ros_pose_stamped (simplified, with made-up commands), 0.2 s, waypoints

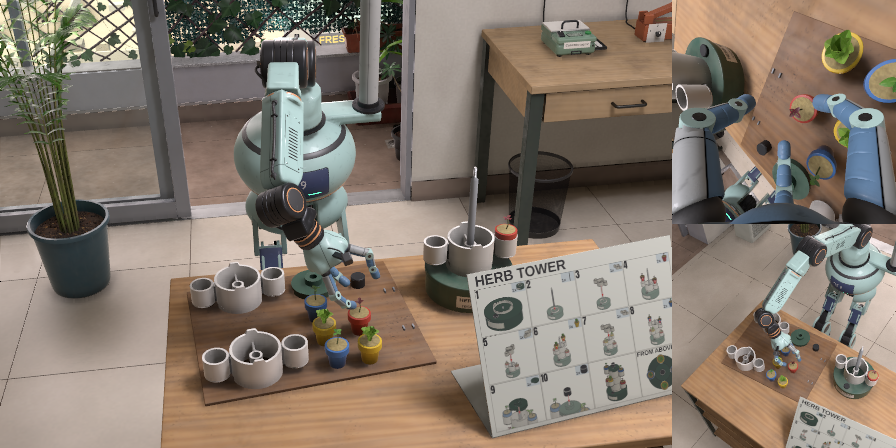R 629 44 127, 1 57 -82, -1 -82 -57, 73, tips 0 -44 147, 39 23 147, -39 23 147. Base. Camera 2030 -200 1142, -85 12 -52, 16 99 -2
pose: {position: {x: 0.6287, y: 0.0440, z: 0.1270}, orientation: {x: -0.954, y: 0.005, z: -0.004, w: 0.299}}
gripper: {position: 0.0734}
thumb: {thumb_x: 0.0000, thumb_y: -0.0445, thumb_z: 0.1468}
index: {index_x: 0.0387, index_y: 0.0228, index_z: 0.1470}
middle: {middle_x: -0.0386, middle_y: 0.0226, middle_z: 0.1466}
base: {forward: 0.0000, left: 0.0000, turn_left: 0.000}

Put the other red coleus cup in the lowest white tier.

pose: {position: {x: 0.6286, y: 0.0479, z: 0.1130}, orientation: {x: -0.954, y: 0.005, z: -0.004, w: 0.299}}
gripper: {position: 0.0731}
thumb: {thumb_x: 0.0000, thumb_y: -0.0442, thumb_z: 0.1468}
index: {index_x: 0.0384, index_y: 0.0227, index_z: 0.1469}
middle: {middle_x: -0.0386, middle_y: 0.0227, middle_z: 0.1466}
base: {forward: 0.0000, left: -0.0002, turn_left: 0.000}
